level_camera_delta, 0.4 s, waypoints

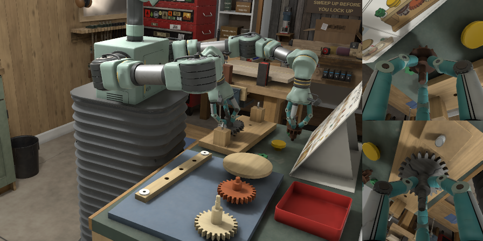R 193 464 1262, 35 93 9, -78 24 59, 19, tips 0 -17 146, 15 9 145, -16 9 145. L 460 491 1307, 0 100 0, -58 0 -82, 19, tips 0 18 145, 15 -8 146, -16 -8 145. Base. Camera 565, 1 35 94, 100 -4 0

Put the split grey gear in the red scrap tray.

R503490500500500500498t500528483i466480473m534481473 L500500500500500500484t499478487i481512489m524520481 B500500500
